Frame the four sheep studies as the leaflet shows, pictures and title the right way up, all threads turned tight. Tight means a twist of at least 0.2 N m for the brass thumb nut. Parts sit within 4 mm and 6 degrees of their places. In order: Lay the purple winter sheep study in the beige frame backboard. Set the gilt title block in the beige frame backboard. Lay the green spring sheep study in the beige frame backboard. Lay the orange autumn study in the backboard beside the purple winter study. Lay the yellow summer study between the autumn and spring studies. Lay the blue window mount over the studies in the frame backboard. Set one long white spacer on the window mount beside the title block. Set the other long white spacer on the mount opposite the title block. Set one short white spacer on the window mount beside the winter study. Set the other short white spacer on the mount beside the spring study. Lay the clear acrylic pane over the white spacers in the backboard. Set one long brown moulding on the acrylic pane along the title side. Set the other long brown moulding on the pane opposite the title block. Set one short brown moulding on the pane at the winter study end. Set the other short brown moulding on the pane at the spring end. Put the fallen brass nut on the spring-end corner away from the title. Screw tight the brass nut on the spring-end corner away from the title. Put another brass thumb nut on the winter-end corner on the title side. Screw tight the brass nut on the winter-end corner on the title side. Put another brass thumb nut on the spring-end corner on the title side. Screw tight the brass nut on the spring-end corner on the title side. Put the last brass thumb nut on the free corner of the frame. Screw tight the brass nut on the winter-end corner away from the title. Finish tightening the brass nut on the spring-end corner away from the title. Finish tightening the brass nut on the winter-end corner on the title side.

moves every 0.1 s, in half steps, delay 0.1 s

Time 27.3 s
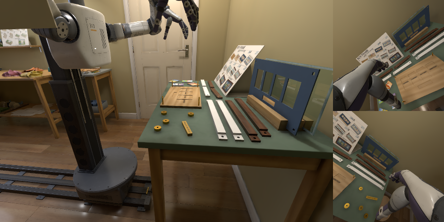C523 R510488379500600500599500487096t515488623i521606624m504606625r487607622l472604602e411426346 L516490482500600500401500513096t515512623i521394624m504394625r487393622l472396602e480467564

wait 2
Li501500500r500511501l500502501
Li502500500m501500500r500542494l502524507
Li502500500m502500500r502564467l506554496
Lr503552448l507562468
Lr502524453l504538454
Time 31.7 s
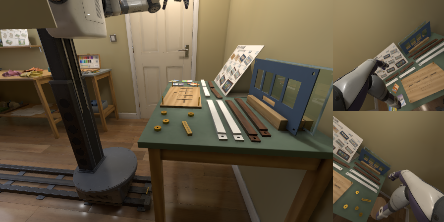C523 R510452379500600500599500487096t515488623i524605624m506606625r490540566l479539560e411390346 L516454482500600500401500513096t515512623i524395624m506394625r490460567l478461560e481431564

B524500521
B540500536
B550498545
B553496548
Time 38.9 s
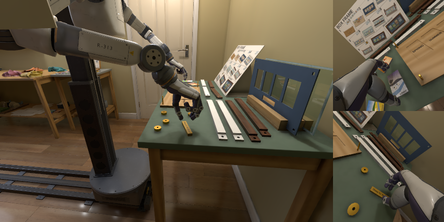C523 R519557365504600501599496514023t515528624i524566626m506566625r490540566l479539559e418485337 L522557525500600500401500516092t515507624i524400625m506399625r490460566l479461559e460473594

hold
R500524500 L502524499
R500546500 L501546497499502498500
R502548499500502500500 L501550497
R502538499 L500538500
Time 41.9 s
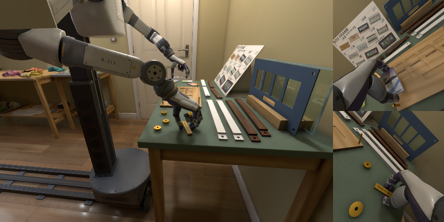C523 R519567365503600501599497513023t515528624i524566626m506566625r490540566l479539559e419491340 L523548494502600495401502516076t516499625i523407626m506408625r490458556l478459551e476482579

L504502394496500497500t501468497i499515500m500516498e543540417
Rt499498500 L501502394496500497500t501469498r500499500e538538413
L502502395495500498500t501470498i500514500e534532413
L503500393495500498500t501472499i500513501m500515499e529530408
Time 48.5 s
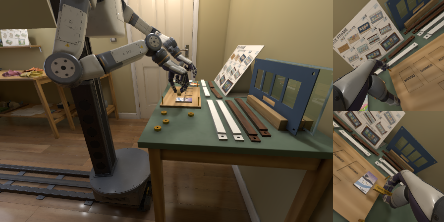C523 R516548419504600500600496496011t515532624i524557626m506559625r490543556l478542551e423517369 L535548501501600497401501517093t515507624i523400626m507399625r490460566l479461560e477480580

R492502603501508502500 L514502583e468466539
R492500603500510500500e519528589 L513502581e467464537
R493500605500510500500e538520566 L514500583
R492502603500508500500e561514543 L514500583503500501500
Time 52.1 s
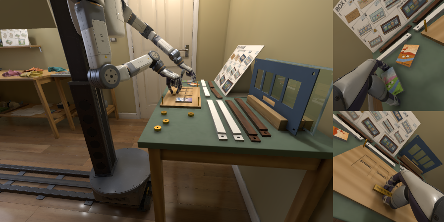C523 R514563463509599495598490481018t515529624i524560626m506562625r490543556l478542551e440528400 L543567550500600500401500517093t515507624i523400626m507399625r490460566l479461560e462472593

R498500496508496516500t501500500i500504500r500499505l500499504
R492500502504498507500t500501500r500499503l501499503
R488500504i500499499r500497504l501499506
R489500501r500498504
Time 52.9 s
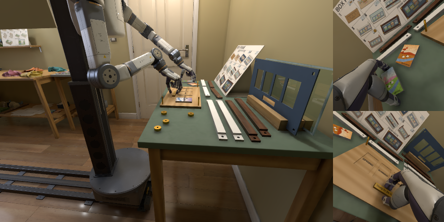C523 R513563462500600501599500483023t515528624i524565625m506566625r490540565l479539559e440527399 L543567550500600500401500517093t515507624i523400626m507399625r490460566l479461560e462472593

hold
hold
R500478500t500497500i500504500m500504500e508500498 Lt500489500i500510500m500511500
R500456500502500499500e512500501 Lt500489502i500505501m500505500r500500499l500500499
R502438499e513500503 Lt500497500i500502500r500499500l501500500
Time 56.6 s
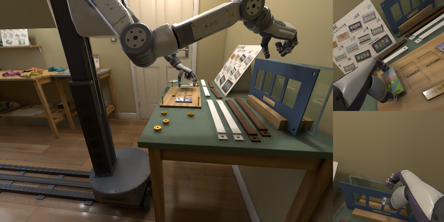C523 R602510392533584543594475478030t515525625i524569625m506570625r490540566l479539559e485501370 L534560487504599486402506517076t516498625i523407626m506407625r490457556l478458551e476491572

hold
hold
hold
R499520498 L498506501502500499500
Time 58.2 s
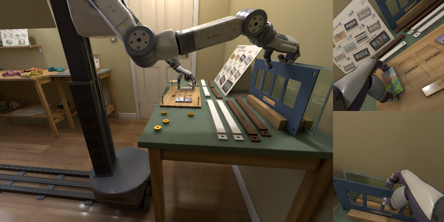C523 R605520392534584543594474477030t515525625i524569625m506570625r490540566l479539559e485502373 L533564487502600494402503518076t516497625i524407626m507407625r490457556l478458551e478492569

hold
hold
Rt500506500i500496500m500495500 Lt500480500i499510501m500511500
Lt500499500i500500501m500500501
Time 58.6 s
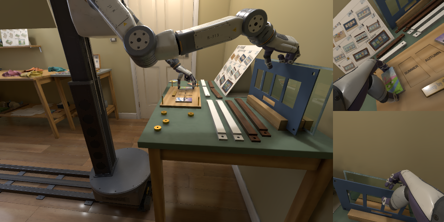C523 R605520392534584543594474477030t515525625i524569625m506570625r490540566l479539559e485502373 L533564487502600494402503518076t516498625i524407626m507407625r490457556l478458551e478492569

Rt500506500i500496500m500495500 Lt500502500i500498500m500498500
Rt500505500i500496500m500495500 Lt500504500i500496500m500496500
Rt500504500i500496500m500495500 Lt499506500i500494499m500494499r500501502l500501501
Rt500504500i500496500m500495500 Lt499506500i500494500r500503503l501503503
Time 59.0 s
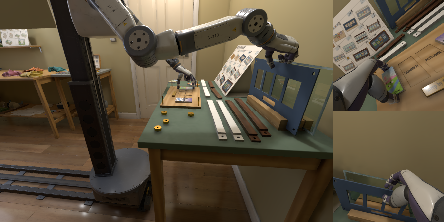C523 R605520392534584543594474477016t515532625i524564625m506563626r490540566l479539559e485502373 L533564487502600494402503518083t516501625i524403626m507403626r490457556l478458551e478492569

Rt500505500i500496500m500495500 Li500498500r500502506l500501504
Rt500505500i500496500m500495500 Lr500501504l500501503
Rt500505500i500496500m500494500 Ll501501505
Rt500505500i500496500m500494500 Lr500500502
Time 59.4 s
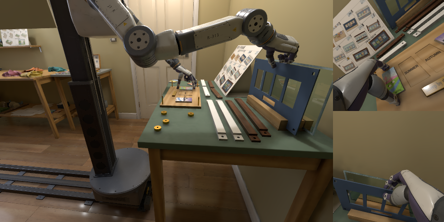C523 R605520392534584543594474477005t515537625i524559625m506557626r490540566l479539559e485502373 L533564487502600494402503518092t515506625i524399626m507399625r490460561l478460555e478492569

Rt500505499i500496500m500495499 Lr500500502l501500504
Rt500500499i500495500m500500499 Lr500500502l500500502
Ri500495500 Lr500500502
Rt500503499i500499500m500497499 Lr500500502
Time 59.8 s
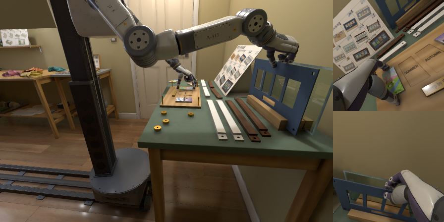C523 R605520392534584543594474477001t515538625i524555626m506555626r490540566l479539559e485502373 L533564487502600494402503518092t515506625i524399626m507399625r490460564l479461559e478492569

Rt502521493i498494497m499490496r500500499l500501499 Lr500500502
Rt504536483i496487493m499483491r500500497l500500498
Rt506544473i495480489m498478486l501500497
Ri495479489m499477485r500500497l501500497
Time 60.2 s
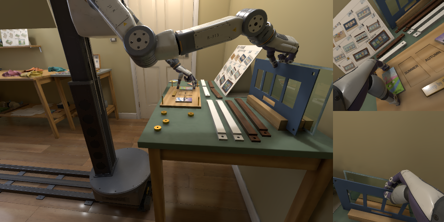C523 R605520392534584543594474477000t515542624i523554625m505554626r490540564l479539558e485502373 L533564487502600494402503518092t515506625i524399626m507399625r490460566l479461559e478492569

Rt507540475r500500497
R500498500l501500498
Rr500500497l500500498
hold
Rr500501497l500500498 L500486500
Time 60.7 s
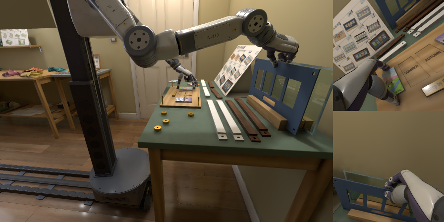C523 R605520392534584543594474477000t515542624i524554625m506554626r490540560l479539554e485502373 L533564487502600494402503518092t515506625i524399626m507399625r490460566l479461559e478492569

L500466500
L501446502502502499500e512470514
Rr500501498l500501499 L502434508502506499500
L509438522503516501500
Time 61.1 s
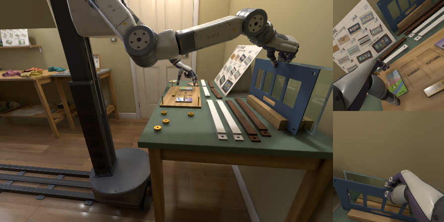C523 R605519392534584543594474477000t515542624i524554625m506554626r490541558l479539553e485502373 L533555488503600495402504519092t515506625i524400626m507399625r490460566l479461559e479489571

L517462545503534501500
Rm498476484r499501499l500501499 L524482560503546501500
L526494568503552501500
L525500566501552502500
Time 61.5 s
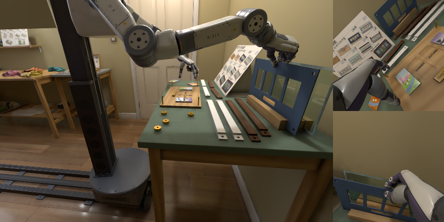C523 R605520392534584543594474477000t515542624i524554625m506554626r490542556l478541551e485502373 L537548497501600497410502544092t515506625i524400626m507399625r490460566l479461559e479477580

L525502566501552502500e515414521
L524502560503548501500e529406508
L522500552502538499500
L518500544502530499500
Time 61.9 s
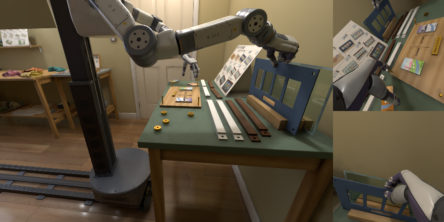C523 R605520392534584543594474477000t516542624i524554625m506554626r490542556l478541551e485502373 L542548511500600498432501573092t515506625i524400626m507399625r490460566l479461559e481460585

L518502543502530499500e496496505
L518514543503534501500e481538507
L515526546503538501500
L512534532500528500500
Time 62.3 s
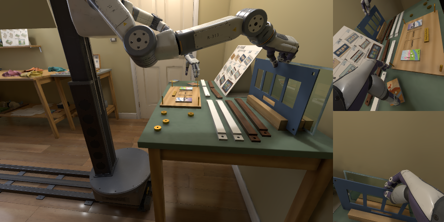C523 R605520392534584543594474477000t516542624i524554625m506554626r490542556l478541551e485502373 L546550520500600500450500587092t515506625i524400626m507399625r490460566l479461559e482458585

L506540515500514500500
L502528504
L501510502502502499500
L500500500
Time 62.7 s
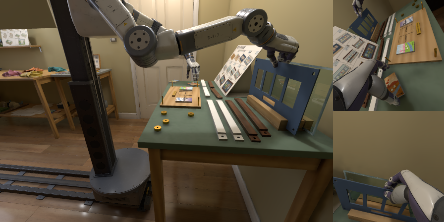C523 R605520392534584543594474477000t516542624i524554625m506554626r490542556l478541551e485502373 L547556523500600500459500591092t515506625i524400626m507399625r490460566l479461559e481466584

hold
L500502500
L500514500
L501530497
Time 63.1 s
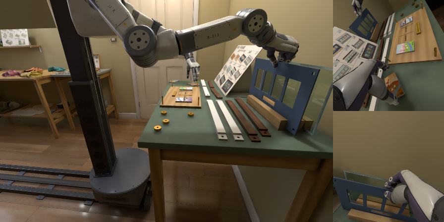C523 R605520392534584543594474477000t516542624i524554625m506554626r490542556l478541551e485502373 L547557523500600500460500591092t515506625i524400626m507399625r490460566l479461559e481466584

L498538496
L499536498
L500530500
Rt506539476m498475483r500501500l500501500 L500522500
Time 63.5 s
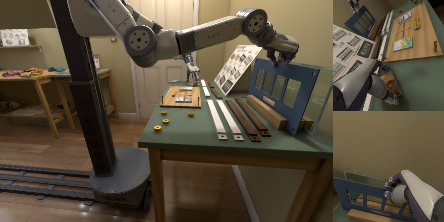C523 R605520392534584543594474477000t516542624i524554625m506554626r490542556l478541551e485502373 L547564523500600500460500591092t515506625i524400626m507399625r490460566l479461559e481471581

L500512500
hold
hold
Lt500497500i500504500m500505501
Lt500493501i500506501m500502501
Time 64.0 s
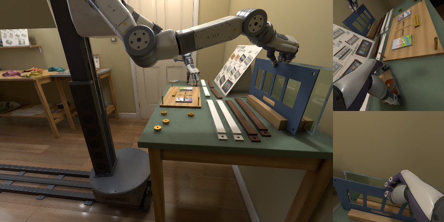C523 R605520392534584543594474477000t515542624i524554625m506554626r490543556l478542551e485502373 L547567523500600500460500591092t515506625i524400626m507399625r490460566l479461559e481473580

Lt500484502i500507501m499509500r500500498l500499499
Lt500498499i500502499m500504499r500500501l501500500
Lt500506499i500496499m500504500r500500501
Lt500493500i500502500m500505500r500500501
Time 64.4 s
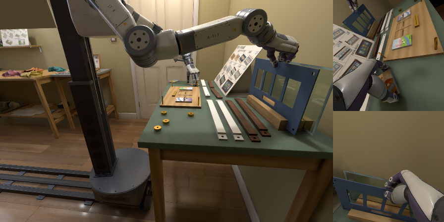C523 R605520392534584543594474477000t515542624i524554625m506554626r490543556l478542551e485502373 L547567523500600500460500591080t515500625i524405626m506405625r490460566l479461559e481473580

Lt501472501i499512502m500514500r500500497l500500498
Lt503451494i498525501m499523497
L500498500t502453493i499523500m499526496r500500497l500500497
L500478500r500500497l501500497
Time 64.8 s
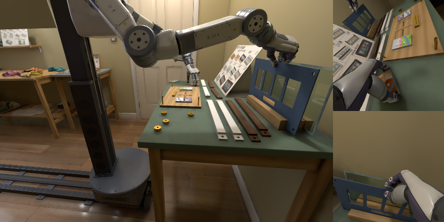C523 R605520392534584543594474477000t515542624i524554625m506554626r490543556l478542551e485502373 L547567523500600500460500591076t515497626i523407626m506407625r490460564l479461558e481473580

L500454500r500500497e501462515
L499434498r500500497l501499498
L497426490500498500500r500500497l500500498
L491436469498488501500
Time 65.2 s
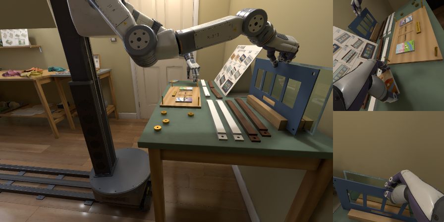C523 R605520392534584543594474477000t515542624i524554625m506554626r490543556l478542551e485502373 L547556523500600500459500591076t515497626i524407626m506407625r490460560l479460555e481467583

Rt506539477m498475482 L486450442496478500500r500499497l500500498e518448500
L484474434496476500500e535440484
L485490436496478502500e539448475
L483500441496478502500r499499499l500499499e528482476
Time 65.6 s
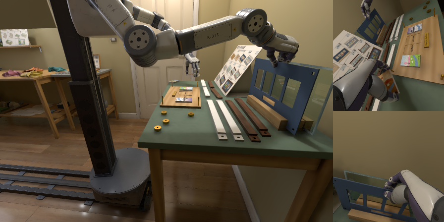C523 R605520392534584543594474477000t516542624i524554625m506553626r490543556l478542551e485502373 L544547511501600498447502585076t515497626i524407626m506407625r491459557l479460552e485455583

L480502436495478503500e503528492
L478502431494476501500e485576497
L480502427496470500500r500498499l500499499e478594493
L481500420496466500500
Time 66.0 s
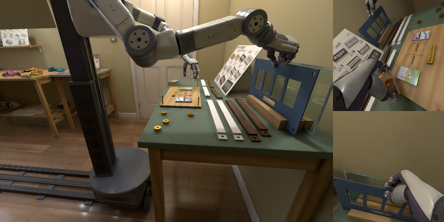C523 R605520392534584543594474477000t516542624i524554625m506553626r490543556l478542551e485502373 L540548497499600495433503574076t515497626i524407626m506407625r490459557l479459552e487460580

L478502405495464498500
L475502400495462498500
L474500398493462499500
L474500401493462499500e511572422
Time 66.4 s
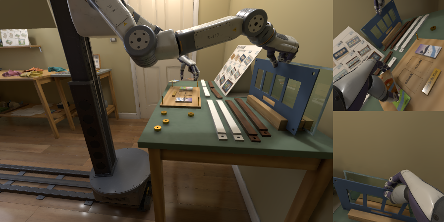C523 R605520392534584543594474477000t516542624i524554625m506553626r490543556l478542551e485502373 L535548477501600491416506553076t515497626i524407626m506407625r490457556l478459551e485479572

L472502402493464499500e513564412
L474504401494464501500e510562402
L474510406496466500500e504560399
L479524425496472500500e496550414
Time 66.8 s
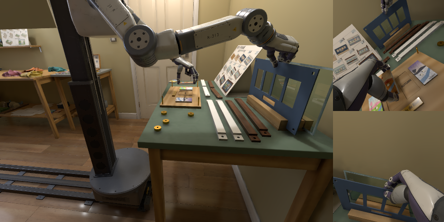C523 R605520392534584543594474477000t516542624i524554625m506553626r490543556l478542551e485502373 L529549456503599487404507528076t515497626i524407626m506407625r490457556l478459551e488494554

L487540453497482499500
L493548479
L497544495500498500500
L498528501
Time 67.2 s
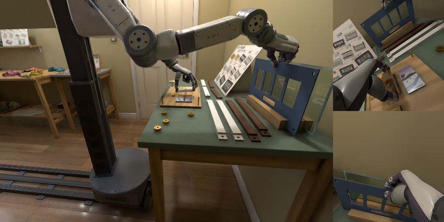C523 R605520392534584543594474477000t516542624i524554625m506553626r490543556l478542551e485502373 L527557447505599486402507517076t515497626i524407626m506407625r490457556l478459551e486503541

Rt506538477m497474481 L500512500
hold
hold
hold
L497506499
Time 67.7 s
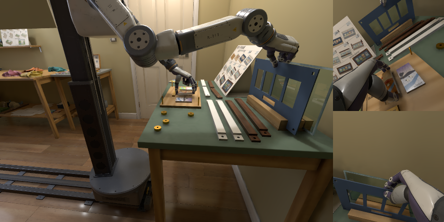C523 R605520392534584543594474477000t516542624i524554625m507553625r490543556l478542551e485502373 L527560447505599486402507517076t515497626i524407626m506407625r490457556l478459551e484504540

L497512499t501455493m500526496
L497514499
L499510498
L498506501
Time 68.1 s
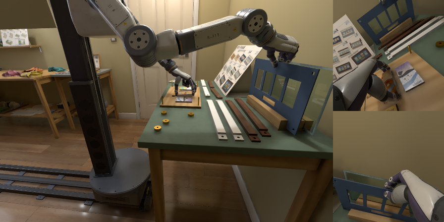C523 R605520392534584543594474477000t516542624i524554625m507553625r490543556l478542551e485502373 L526562446505599486402507517076t514497626i524407626m507407625r490457556l478459551e484505539

L497502504
L497500506
L496500505502500499500
L499504503508500503500e512492489
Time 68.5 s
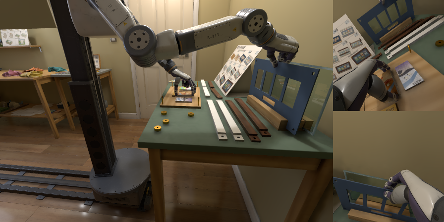C523 R605520392534584543594474477000t516542624i524554625m507553625r490543556l478542551e485502373 L526562447505599486402508517076t514497626i524407626m507407625r490457556l478459551e483505540

L499508498514500506500
L502506499512500505500t503455493i498522500
L500504500505500502500
hold
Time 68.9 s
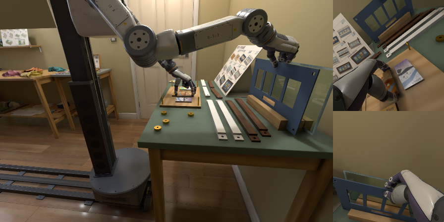C523 R605520392534584543594474477000t516542624i524554625m507553625r490543556l478542551e485502373 L526563447502600493402503517076t515497626i524407626m507407625r490457556l478459551e485504537

hold
Lt501477499i499511501m500513499
Lt500501500i500501500m500501500
Lt500502500i500498500m500498500
Lt500503500i500497500m500497500
hold
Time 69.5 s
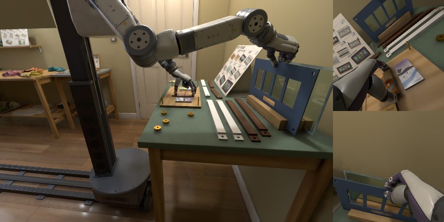C523 R605520392534584543594474477000t516542624i524554625m507553625r490543556l478542551e485502373 L526563447502600494402504518081t515500625i524404626m507405625r490457556l478459551e485504536

L500498500
hold
Li500501500
Lt500502500i500499500m500497500r500501504l500500502
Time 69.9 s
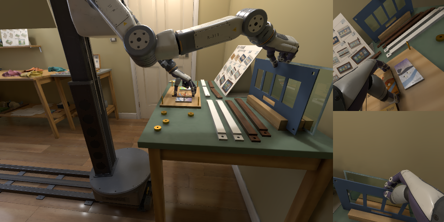C523 R605520392534584543594474477000t516542624i524554625m507553625r490543556l478542551e485502373 L526563447502600494402504517083t515501625i524403626m507403625r490457556l478459551e485504537

Lt500503500i500498500l500501503
Lt500504499i500497499r500502507l501502506
hold
L500486500m499499500r500501504l501501504
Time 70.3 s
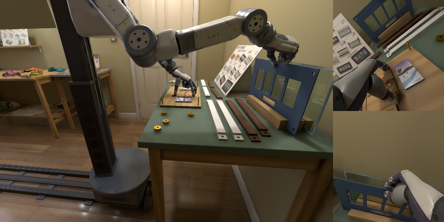C523 R605520392534584543594474477000t516542624i524554625m507553625r490543556l478542551e485502373 L526563447502600493402504517088t515504625i524401626m507400625r490459562l479460555e486504537

Rt506538478m497474480 L500462500
L500442504500498500500r500500501l500500502
L498430514500496500500t500501500i500499500r500500501e517478516
L494440537501490502500r500500501
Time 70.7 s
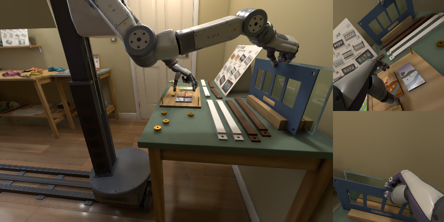C523 R605520392534584543594474477000t516542624i524554625m506553625r490543556l478542551e485502373 L526554448503600493401504517091t515506624i524401625m506400625r490459564l479461558e487502538

L492464567501480502500r500500501
L489488591501474502500
L487498601501470502500e470496567
L486500604503470501500e470492567
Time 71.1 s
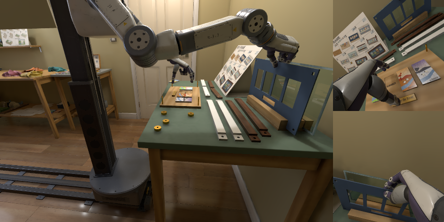C523 R605520392534584543594474477000t516542624i524553625m506553625r490543556l478542551e485502373 L524547463503600494400503501092t515507624i524400625m506400625r490459565l479461559e485500547

L488502603504470503500e465492568
L488504603502470504500e462492565
L488502603501470502500e459488564
L486502604503470501500e458486562
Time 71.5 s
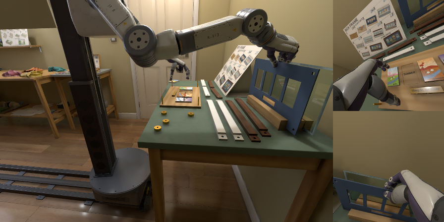C523 R605520392534584543594474477000t516542624i524553625m506553625r490543556l478542551e485502373 L521548485502600496402501479092t515507624i524400625m506400625r490459565l479461559e478498562

L487500601503470501500e458480558
L487502601501470502500e456476559
L489502600501470502500
L488502603502470504500
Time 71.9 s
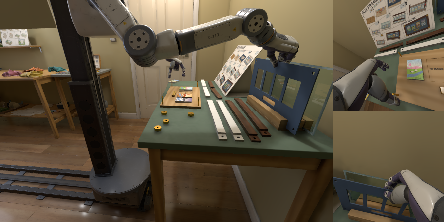C523 R605520392534584543594474477000t516542624i524553625m506553625r490543556l478542551e485502373 L519548508503600497409501458092t515507624i524400625m506400625r490459565l479461559e468494576

L490500602501470502500
L487502601501470502500e457464547
L487502601503470501500e460458545
L488500603504470503500
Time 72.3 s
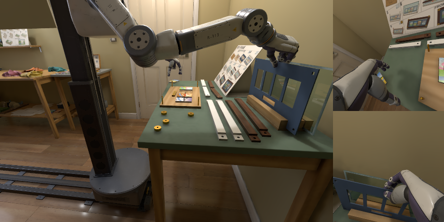C523 R605520392534584543594474477000t516542624i524553625m506553625r490543556l478542551e485502373 L516548530502600498421500439092t515507624i524400625m506400625r490459565l479461559e458488587

L489502605502470504500
L488508599501472502500
L490516589503474501500
L492528567503480501500
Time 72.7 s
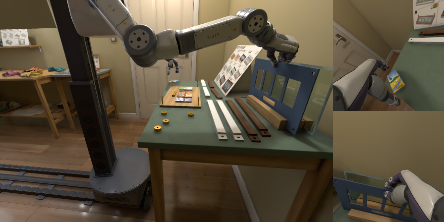C523 R605520392534584543594474477000t516542624i524553625m506553625r490543556l478542551e485502373 L514549551500600499436500423092t515507624i524400625m506400625r490459565l479461559e449479595

L497540538
L497536513500496500500
L499518503
hold
